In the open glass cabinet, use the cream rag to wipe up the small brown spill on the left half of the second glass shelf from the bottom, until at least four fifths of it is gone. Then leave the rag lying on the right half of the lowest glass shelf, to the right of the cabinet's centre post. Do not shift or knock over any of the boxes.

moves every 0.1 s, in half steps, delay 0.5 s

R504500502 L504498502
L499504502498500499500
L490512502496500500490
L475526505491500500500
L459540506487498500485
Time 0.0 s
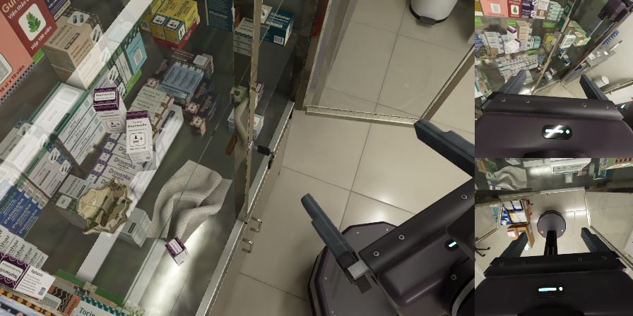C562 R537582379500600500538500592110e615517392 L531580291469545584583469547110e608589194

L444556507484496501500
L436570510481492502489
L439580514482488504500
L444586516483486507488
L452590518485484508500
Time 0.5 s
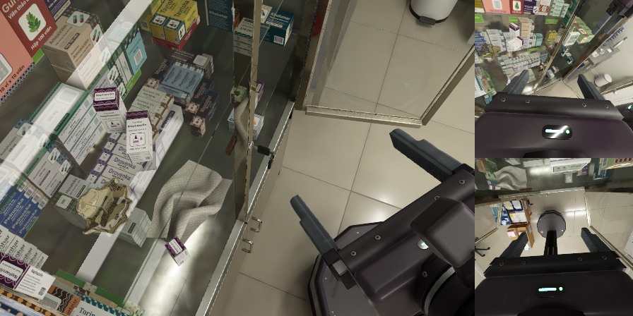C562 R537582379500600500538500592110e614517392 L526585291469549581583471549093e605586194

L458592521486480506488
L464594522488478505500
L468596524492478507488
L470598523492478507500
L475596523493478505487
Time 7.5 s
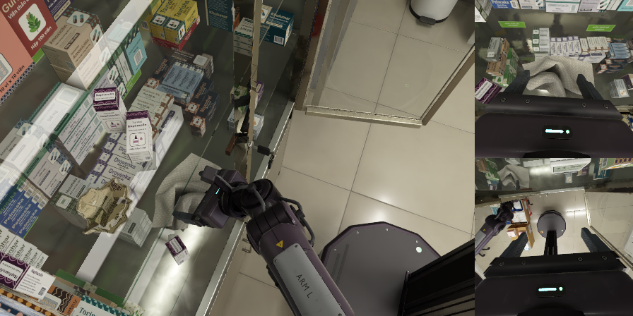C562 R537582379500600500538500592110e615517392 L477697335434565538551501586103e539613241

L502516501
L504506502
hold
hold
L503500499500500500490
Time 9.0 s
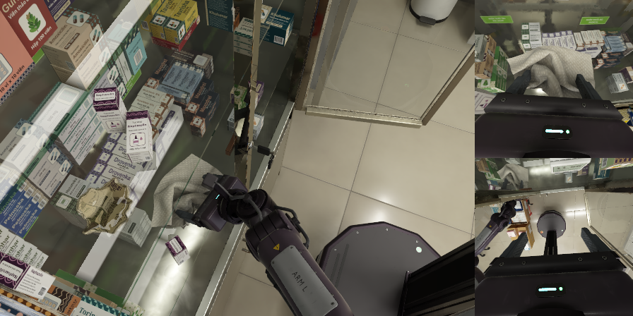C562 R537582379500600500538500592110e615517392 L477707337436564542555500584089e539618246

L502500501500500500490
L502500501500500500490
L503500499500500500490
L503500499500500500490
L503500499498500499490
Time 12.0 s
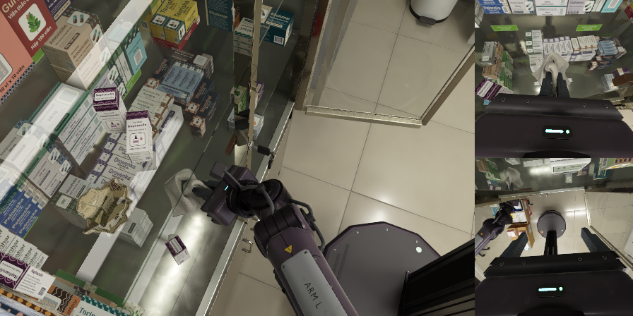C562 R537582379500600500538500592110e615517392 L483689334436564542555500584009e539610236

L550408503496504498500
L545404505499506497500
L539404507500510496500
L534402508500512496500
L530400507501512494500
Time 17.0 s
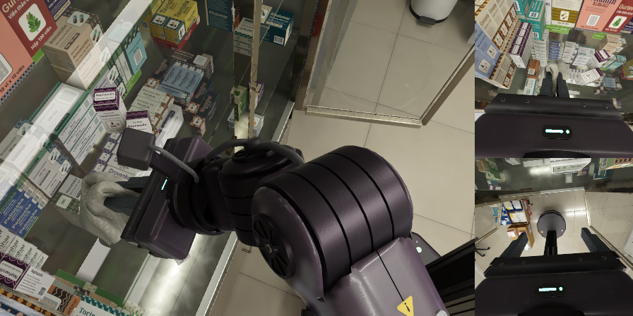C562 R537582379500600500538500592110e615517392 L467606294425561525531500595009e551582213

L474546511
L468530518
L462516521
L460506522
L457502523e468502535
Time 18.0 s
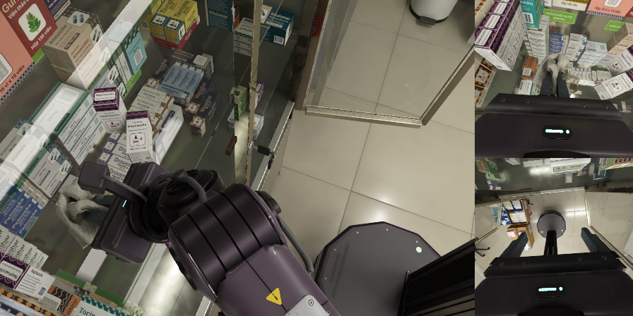C562 R537582379500600500538500592110e615517392 L451628298427564524531500595009e546588219

L518500534
L534500526
L544500511
L550500494
L554500483
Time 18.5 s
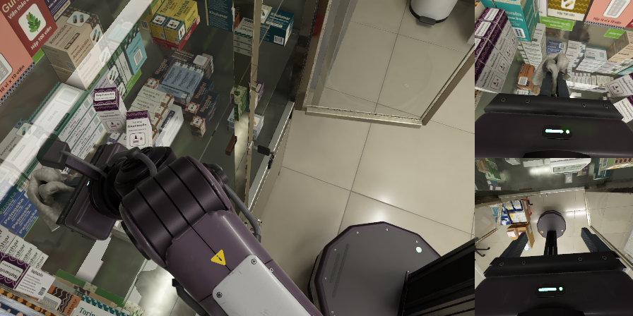C562 R537582379500600500538500592110e615517392 L441628305427564524531500595009e538588228

L556500479
L555500476
L554496478
L553484480500500500500
L552470482
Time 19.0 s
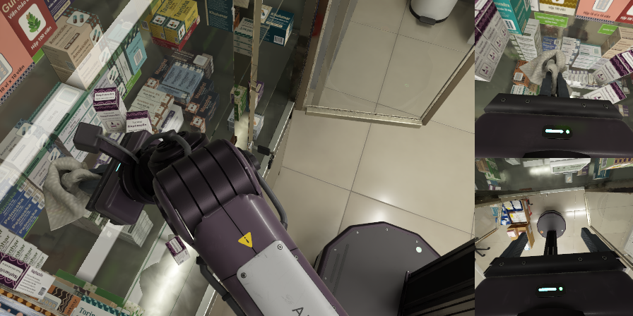C562 R537582379500600500538500592110e615517392 L450628309427564524531500595009e539589227

L551450484501502503500
L553438493501504503500
L559438517501510503500
L567450541502516501500
L570462561503520499500
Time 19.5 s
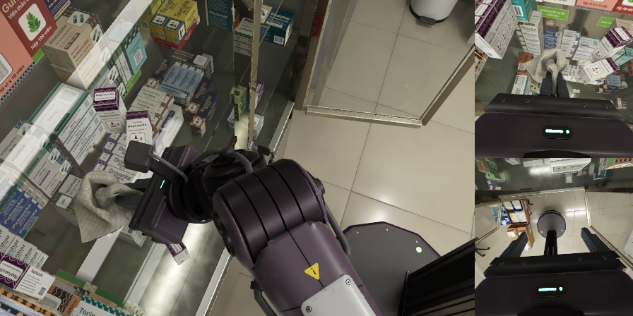C562 R537582379500600500538500592110e615517392 L464626302427564524531500595009e546588218

L569470567503522499500e485486517
L555478555503518499500e488488514
Re495502497 L536486534503512499500
L520494517
L509496505502502501500
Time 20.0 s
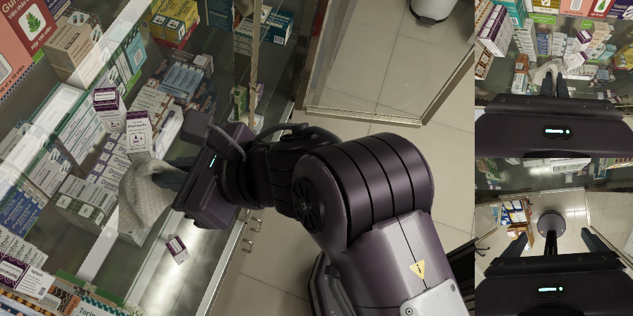C562 R537582379500600500538500592110e615517392 L481611308429562534542499591009e549584215

hold
hold
hold
L504498502
hold
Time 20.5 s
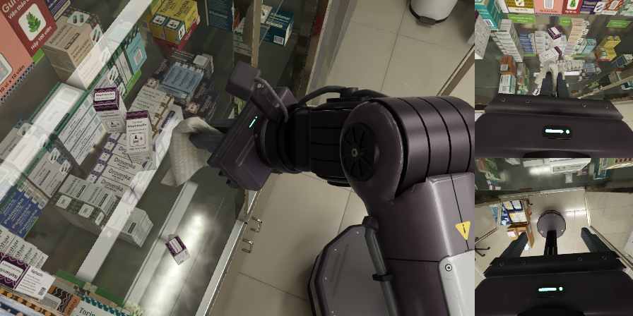C562 R537582379500600500538500592110e615517392 L490608317433562541550497586009e547583218

hold
hold
L513498509500504500500e499492502
L526500520501510498500e497496501
L544504532502516496500e495500502
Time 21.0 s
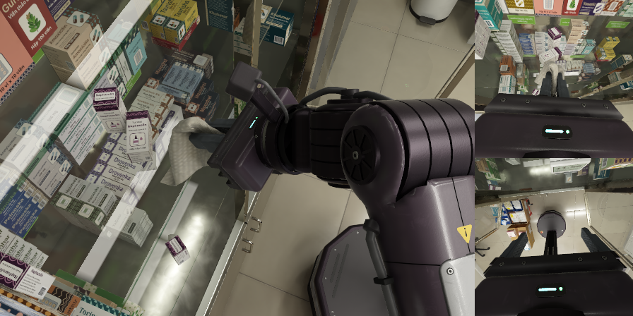C562 R537582379500600500538500592110e615517392 L489608317433561541550497586009e547583217

L561512543501520494500
L576522548498524490500
L585534553497528487500
L584546552496528487500
L578556549493526487500
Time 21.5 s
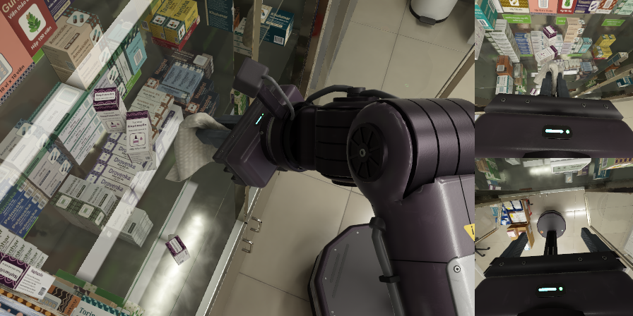C562 R537582379500600500538500592110e615517391 L494609320436562546556496583009e547582217

L567566553493522492500
L553570559496516498500
L539572565500510504500
L528572568503506508500
L519572573503502508500
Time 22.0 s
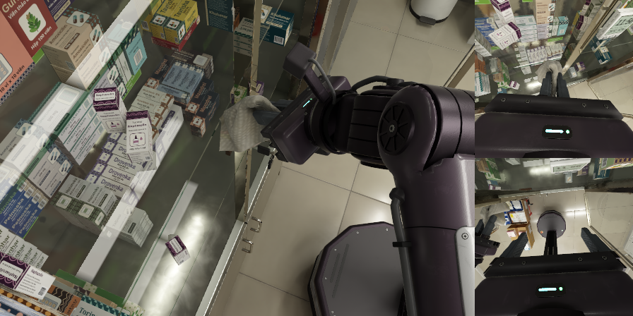C562 R537582379500600500538500592110e615517391 L513618332454569556572492569009e544584221

L510572573504498509500e481546564
L503572573504496509500e488546563
L497572572503494508500e491546565
L491572570501492507500
L487574570499492506500
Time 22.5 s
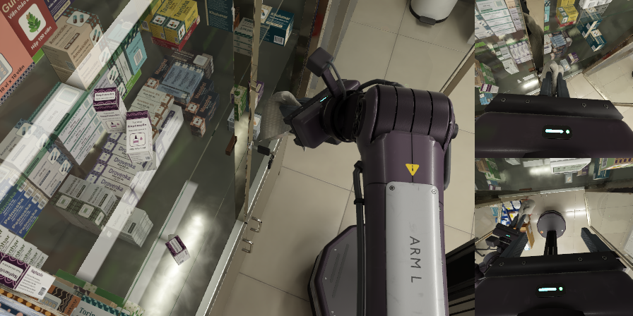C562 R537582379500600500538500592110e615517391 L524640351459569560579494561009e534595237

L482574570500494504500
L480574569502496505500
L474570568504494506500
L468566567504494506500
L457556566505496507500
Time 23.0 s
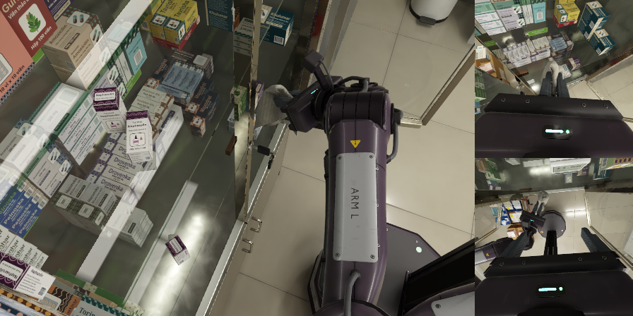C562 R537582379500600500538500592110e615517392 L522661371451566557575498566009e531607256

L450548567505498507500
L444544561504498505500
L443544554504498502500
L444546543
L449548534498500499500
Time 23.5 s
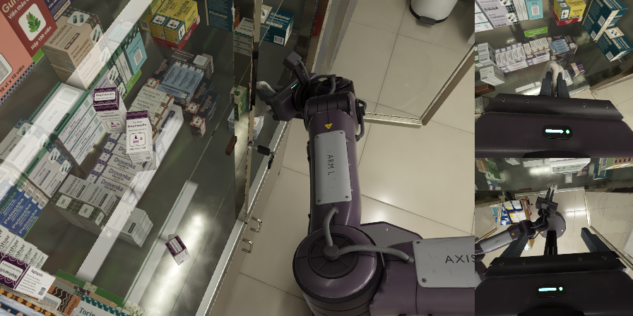C562 R537582380500600500538500592110e615517392 L515680390445562556572500569009e533613276

L451544529497500496500
L458540525497500496500
L463530519
L470522514
L478512509
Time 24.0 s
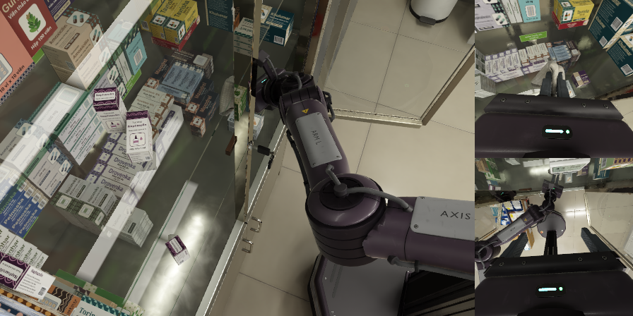C562 R537582380500600500538500592110e615517392 L500694405444561556571500570009e540618294

L487504504498500499500
hold
L500498496
hold
hold
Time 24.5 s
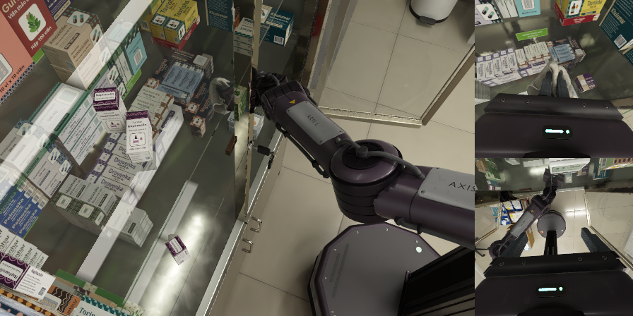C562 R537582380500600500538500592110e615517392 L492703411445562556571500570009e548621306

hold
hold
L503496495
L503496490
hold
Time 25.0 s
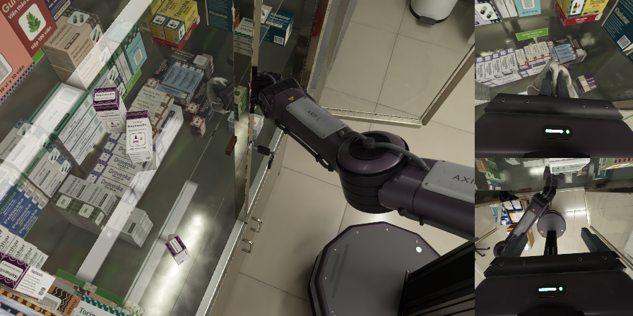C562 R537582380500600500538500592110e615517392 L490703411446563555571500570009e550621309

hold
hold
hold
L504496497500500500526
hold
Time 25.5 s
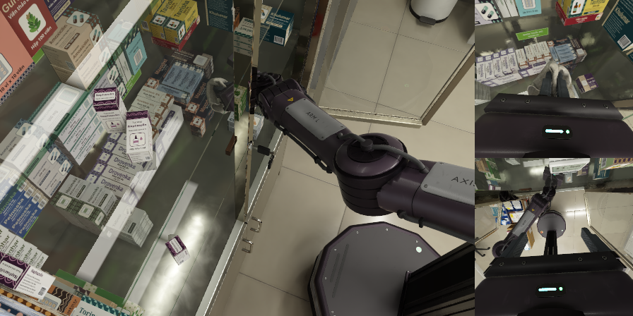C562 R537582380500600500538500592110e615517392 L490703411446563555571500570009e550621308

hold
hold
hold
hold
L504496497501500503520
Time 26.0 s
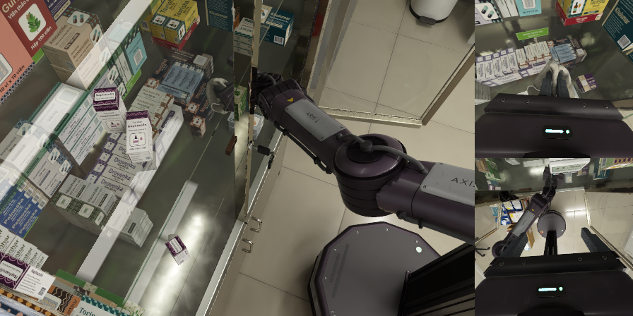C562 R537582380500600500538500592110e615517392 L490703411446563555571500570009e549621308

L507488495
L512480490502500501520
L517466484504500502500
L526456480504500505516
L536452474506500505500
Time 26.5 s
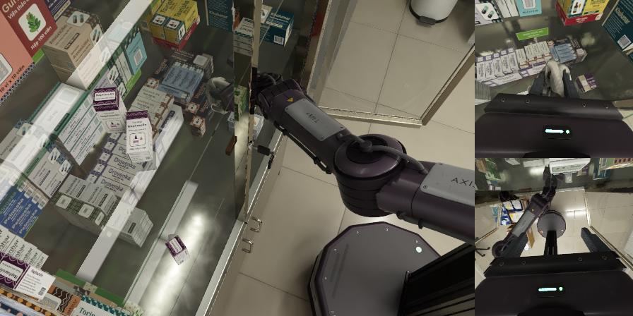C562 R537582380500600500538500592110e615517392 L490703411445563555571500570049e549621308

L546454467506500505514
L557462459507500508500
L565468457507500508510
L565474457508500506500
L556480461508500506503
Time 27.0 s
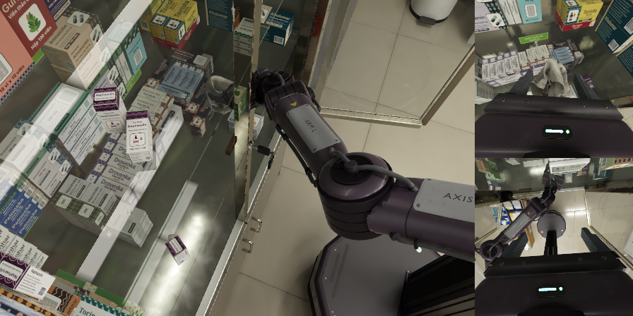C562 R537582380500600500538500592110e615517392 L496694407443559557571500570084e540618296

L541488472
L525490486503500504500
L510496494
L504498497
hold
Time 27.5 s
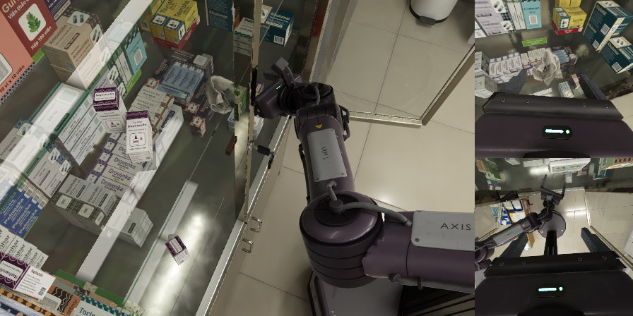C562 R537582380500600500538500592110e615517392 L511686396440552560571500570110e535615284

hold
hold
hold
L502500501
hold
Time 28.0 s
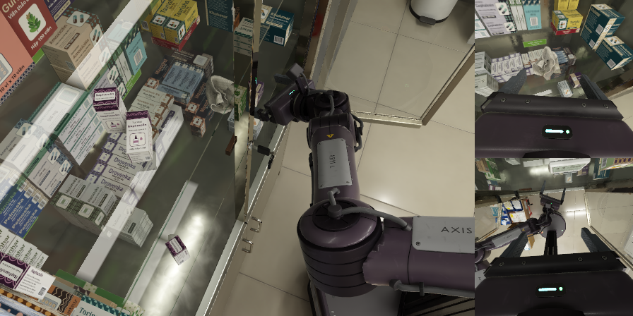C562 R537582380500600500538500592110e615517392 L515685394439550561571500571110e534614282

hold
L503500499
hold
hold
hold
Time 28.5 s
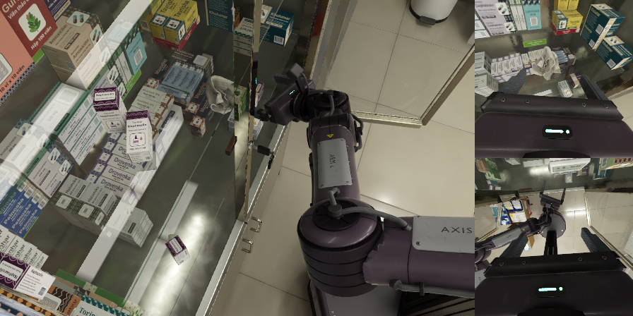C562 R537582380500600500538500592110e615517392 L515685394439550561571500570110e534614282

hold
hold
hold
hold
hold
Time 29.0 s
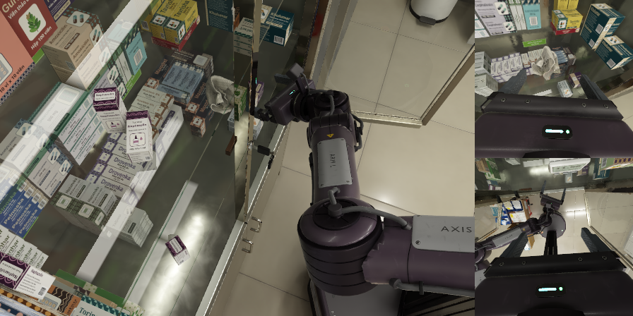C562 R537582380500600500538500592110e615517392 L515685394439550561571500570110e534614282

hold
hold
hold
hold
hold
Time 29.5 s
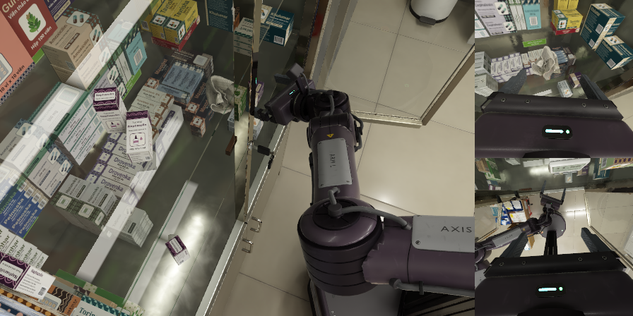C562 R537582380500600500538500592110e615517392 L515685394439550561571500570110e534614282

hold
hold
hold
hold
hold
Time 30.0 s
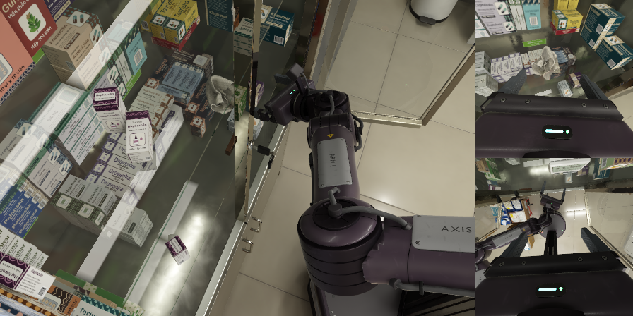C562 R537582380500600500538500592110e615517392 L515685394439550561571500571110e534614282

done
